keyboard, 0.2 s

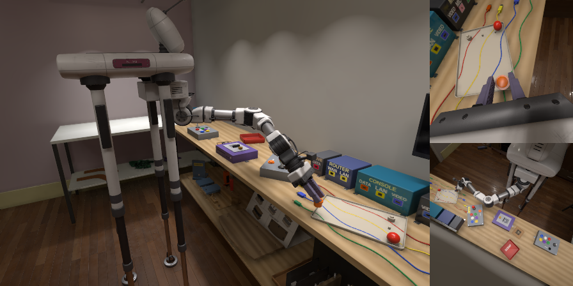R 352 448 740, 54 73 -42, -62 0 -79, 30. Base. Camera 525, -1 31 95, 100 3 0

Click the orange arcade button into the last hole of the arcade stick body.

> d2 r32 w34 q4 x30
